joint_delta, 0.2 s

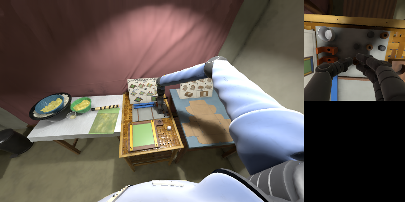R joints 86 25 -124 75 -54 5 -37, 861 -218 57, 1 0 -100, -100 1 -1, 7, tips 0 -16 176, 15 13 177, -15 15 178. Torso joints 872. Base. Camera 140 -18 934, 69 -11 -72, -16 -99 0

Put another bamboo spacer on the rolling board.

R529510504544481499524493t500505498i500497499m500495498 T502 B500500500
